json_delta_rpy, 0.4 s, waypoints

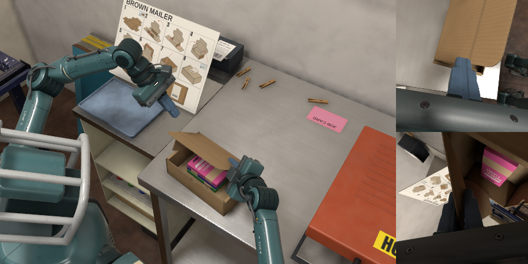R 492 -172 131, 47 76 -45, -69 0 -72, 8. L 462 12 244, 20 -53 -82, -98 -3 -21, 0. Base. Camera -92 -545 1041, 51 43 -75, 64 -76 0

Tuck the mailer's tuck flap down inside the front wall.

{"right": {"position": {"x": -0.6, "y": 0.2, "z": -6.1}, "rotation": {"roll": -0.2, "pitch": 1.5, "yaw": 0.1}, "grip": 0.04}, "left": {"position": {"x": -7.2, "y": -99.8, "z": 0.4}, "rotation": {"roll": 0.7, "pitch": -4.9, "yaw": 1.3}}}
